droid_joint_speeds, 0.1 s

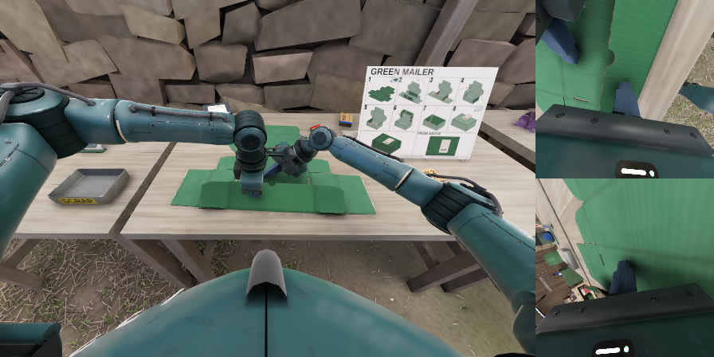R joints 61 28 -67 82 95 -58 41, 529 0 795, 7 72 -69, 0 -69 -72, 0. L joints 96 21 -102 103 88 -78 -11, 429 31 819, 10 -1 -99, -99 5 -10, 0. Torso joints 275. Base. Head 0 46. Camera 105 0 1205, 70 0 -71, -1 -100 0

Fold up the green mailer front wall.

[0.00, -0.02, 0.00, -0.04, 0.01, -0.01, -0.02, 1.00, -0.11, -0.01, -0.11, 0.01, -0.29, 0.15, 0.10, 1.00, -0.002, 0.000, 0.000, 0.00, 0.00, 0.00]
